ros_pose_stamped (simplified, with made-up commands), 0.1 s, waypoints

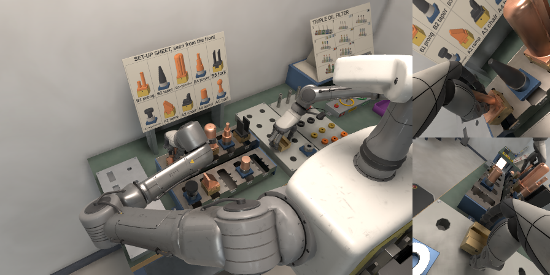R 517 -309 46, 0 0 -100, 1 100 0, 61, tips 12 12 134, 25 89 136, 7 90 136, -11 44 72. L 613 151 132, 6 23 -97, -99 12 -3, 4, tips 17 -40 133, 24 -63 133, 6 -59 135, -11 -47 60. Base. Camera -81 415 975, 61 -35 -71, -50 -86 0
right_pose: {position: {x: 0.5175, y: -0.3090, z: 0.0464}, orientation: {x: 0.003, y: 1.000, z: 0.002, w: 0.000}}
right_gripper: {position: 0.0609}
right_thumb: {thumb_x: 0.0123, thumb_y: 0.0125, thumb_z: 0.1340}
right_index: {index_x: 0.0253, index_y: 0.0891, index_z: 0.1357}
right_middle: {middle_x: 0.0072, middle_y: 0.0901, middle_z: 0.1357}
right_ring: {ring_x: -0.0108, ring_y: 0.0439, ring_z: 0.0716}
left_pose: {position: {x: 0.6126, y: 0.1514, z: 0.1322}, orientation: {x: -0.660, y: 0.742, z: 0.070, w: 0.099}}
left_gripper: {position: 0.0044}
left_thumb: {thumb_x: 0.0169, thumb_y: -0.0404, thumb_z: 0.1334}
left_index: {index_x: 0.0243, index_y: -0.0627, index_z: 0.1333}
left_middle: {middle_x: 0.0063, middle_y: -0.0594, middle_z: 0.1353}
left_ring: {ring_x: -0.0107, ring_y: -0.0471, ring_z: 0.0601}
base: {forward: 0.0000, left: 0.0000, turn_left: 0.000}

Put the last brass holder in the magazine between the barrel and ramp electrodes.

right_pose: {position: {x: 0.5175, y: -0.3089, z: 0.0459}, orientation: {x: 0.003, y: 1.000, z: 0.002, w: 0.000}}
right_gripper: {position: 0.0606}
right_thumb: {thumb_x: 0.0122, thumb_y: 0.0135, thumb_z: 0.1339}
right_index: {index_x: 0.0254, index_y: 0.0893, index_z: 0.1357}
right_middle: {middle_x: 0.0068, middle_y: 0.0893, middle_z: 0.1352}
right_ring: {ring_x: -0.0108, ring_y: 0.0441, ring_z: 0.0717}
left_pose: {position: {x: 0.6126, y: 0.1514, z: 0.1322}, orientation: {x: -0.663, y: 0.738, z: 0.072, w: 0.098}}
left_gripper: {position: 0.0000}
left_thumb: {thumb_x: 0.0119, thumb_y: -0.0565, thumb_z: 0.1281}
left_index: {index_x: 0.0241, index_y: -0.0579, index_z: 0.1316}
left_middle: {middle_x: 0.0063, middle_y: -0.0480, middle_z: 0.1299}
left_ring: {ring_x: -0.0106, ring_y: -0.0472, ring_z: 0.0602}
base: {forward: -0.0002, left: -0.0007, turn_left: -0.001}
